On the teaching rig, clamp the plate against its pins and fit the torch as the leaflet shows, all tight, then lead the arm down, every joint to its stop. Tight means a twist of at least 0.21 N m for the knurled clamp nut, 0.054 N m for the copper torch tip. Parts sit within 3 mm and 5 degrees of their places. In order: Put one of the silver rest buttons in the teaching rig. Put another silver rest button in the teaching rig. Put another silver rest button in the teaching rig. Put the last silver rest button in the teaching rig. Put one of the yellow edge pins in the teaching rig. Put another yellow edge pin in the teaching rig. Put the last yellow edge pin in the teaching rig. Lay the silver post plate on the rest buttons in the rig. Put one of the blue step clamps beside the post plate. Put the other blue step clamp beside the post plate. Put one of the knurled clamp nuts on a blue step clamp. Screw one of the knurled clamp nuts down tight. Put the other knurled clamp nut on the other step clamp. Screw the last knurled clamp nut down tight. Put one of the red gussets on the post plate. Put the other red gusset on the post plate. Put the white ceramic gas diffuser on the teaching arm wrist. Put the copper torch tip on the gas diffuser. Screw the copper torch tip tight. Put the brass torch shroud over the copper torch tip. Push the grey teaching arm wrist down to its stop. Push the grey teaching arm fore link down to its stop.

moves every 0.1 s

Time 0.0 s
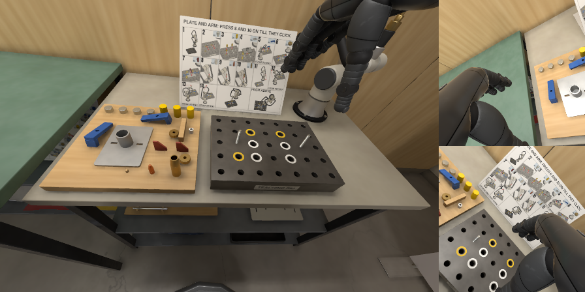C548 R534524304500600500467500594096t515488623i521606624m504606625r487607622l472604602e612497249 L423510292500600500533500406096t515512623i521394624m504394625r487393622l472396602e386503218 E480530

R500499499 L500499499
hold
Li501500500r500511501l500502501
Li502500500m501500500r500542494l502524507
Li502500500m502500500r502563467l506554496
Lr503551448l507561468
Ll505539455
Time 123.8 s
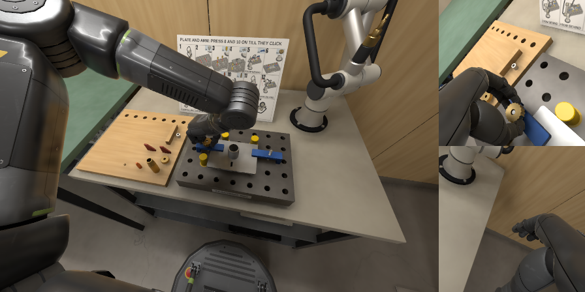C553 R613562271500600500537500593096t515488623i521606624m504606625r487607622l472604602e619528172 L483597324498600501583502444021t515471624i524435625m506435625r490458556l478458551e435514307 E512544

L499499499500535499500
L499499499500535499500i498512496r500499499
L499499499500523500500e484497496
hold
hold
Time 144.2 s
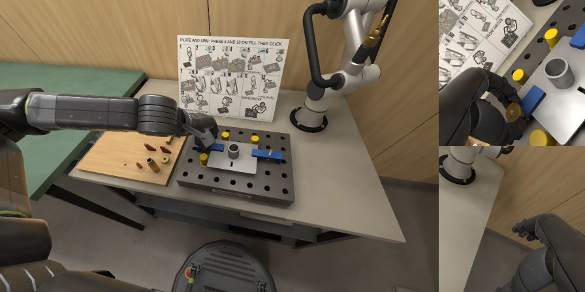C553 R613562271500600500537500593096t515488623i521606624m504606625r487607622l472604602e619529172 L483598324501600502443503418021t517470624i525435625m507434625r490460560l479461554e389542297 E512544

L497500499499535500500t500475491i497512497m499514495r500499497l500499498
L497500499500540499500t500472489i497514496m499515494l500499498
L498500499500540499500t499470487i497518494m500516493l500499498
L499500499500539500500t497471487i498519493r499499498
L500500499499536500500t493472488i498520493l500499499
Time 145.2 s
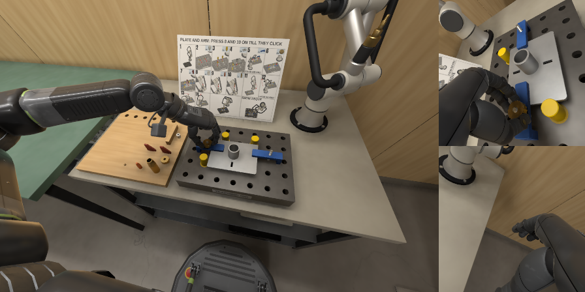C554 R613562271500600500537500593096t515488623i521606624m504606625r487607622l472604602e619529172 L482598325503600501402504481017t527468623i523432626m505439624r490457556l478459551e384545293 E512544

Lt495488496i499510497m501504498
Lt501500500i499500500m500500499
Lt500501500i500499500m500499500
Lt499502500i500499500m500498500
Lt498502500i500499500m500498500
L500499495499502500500t499504500i500498500m500497500
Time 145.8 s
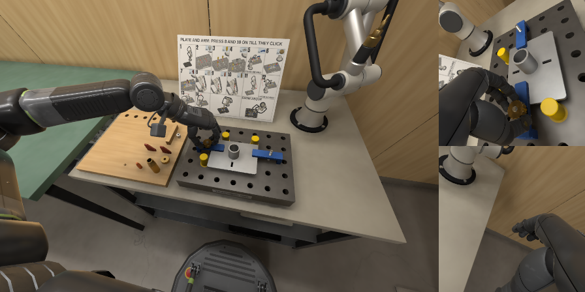C554 R613562271500600500537500593096t515488623i521606624m504606625r487607622l472604602e620529172 L482598325503600501402504482023t528470623i523428626m504436624r490457556l478459551e385545293 E512544

Lt494509501i500493500m501489501r500500503l501502502
Lt491509501m501488500r500502506l501502506
L500500498t491507501i501498499m502489500r500501504
Lt493504501i501503500m502497501r500503504l500501503
Lm501501501r500502503l500500502
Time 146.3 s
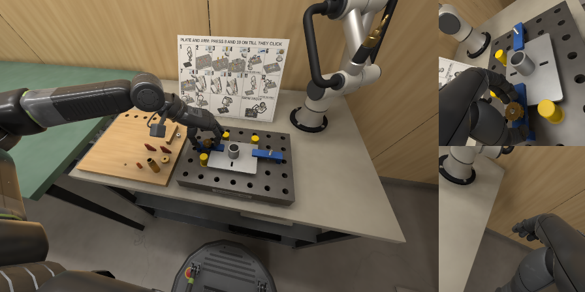C553 R613562271500600500537500593096t515488623i521606624m504606625r487607622l472604602e620529172 L482598324503600500401503484041t517481625i524425626m506423625r490460562l479461557e385545293 E512544

Lr500501503l500500502
Lt498500500m500502500r500500502
Lr500500502l500500502
Lr500500502
L499498500
L499491500t499500500e501494500
L497482500l501500500e500489498
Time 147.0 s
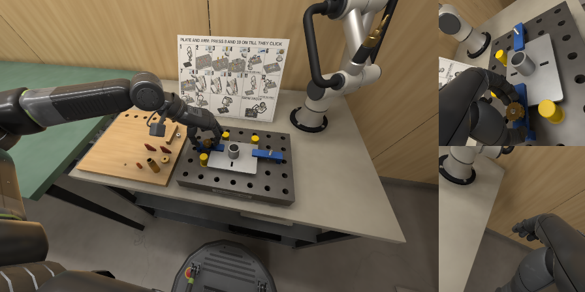C553 R613562271500600500537500593096t515488623i521606624m504606625r487607622l472604602e620529172 L482597324503600500401503484040t515481625i524426626m506426625r490460566l478461560e385544293 E512544

L489475498500501501500e493489492
L477474496500503501500
L460482494500505501500
L448491492500506501500
L441497491500507502500
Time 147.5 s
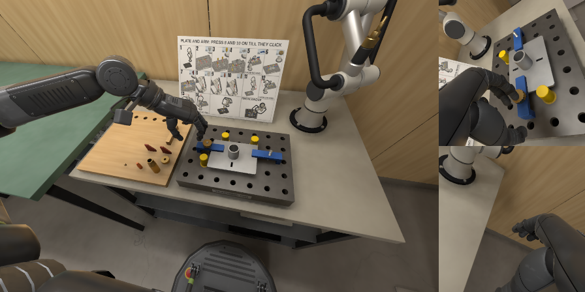C553 R613562271500600500537500593096t515488623i521606624m504606625r487607622l472604602e620529173 L468588322502600500401502489040t515481625i524426626m506426625r490460566l479461560e376543283 E512544

L442503491500507502500
L448516493500507502500
L459529495499505502500
L476536497499503501500
L491535499
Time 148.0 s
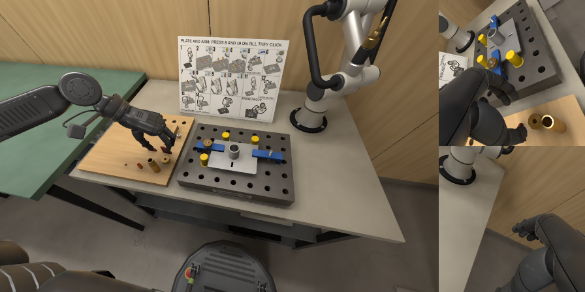C553 R613562271500600500537500593096t515488623i521606624m504606625r487607622l472604602e620529173 L445597319500600500400500499040t515481625i524426626m506426625r490460566l479461560e366548268 E512544

L498528500
L500518501
L500508500
hold
L500500500
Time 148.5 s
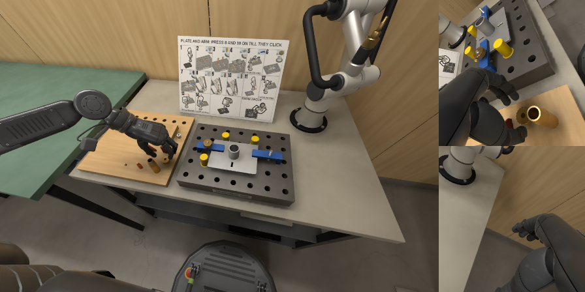C553 R613562271500600500537500593096t515488623i521606624m504606625r487607622l472604602e620529173 L445606319499600500400499499040t515481625i524426626m506426625r490460566l479461560e366550268 E512544

hold
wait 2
L500503500
L501508500
L501514500
L500517500
